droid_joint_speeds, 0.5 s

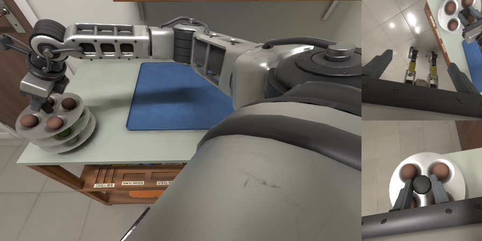R joints 73 31 -73 87 -111 58 10, 589 -52 171, 46 45 -77, 69 -72 0, 35. L joints 141 16 -122 68 -41 98 -138, 461 108 434, 0 0 -100, 0 -100 0, 110. Torso joints 395. Base. Head -51 52. Camera 87 -58 481, 39 -48 -79, -78 -63 0

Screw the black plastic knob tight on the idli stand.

[0.06, -0.07, -0.03, -0.07, 0.01, 0.14, 0.08, 0.54, 0.00, 0.00, 0.00, 0.00, 0.00, 0.00, 0.00, 0.00, 0.000, 0.000, 0.000, 0.000, 0.00, 0.00]
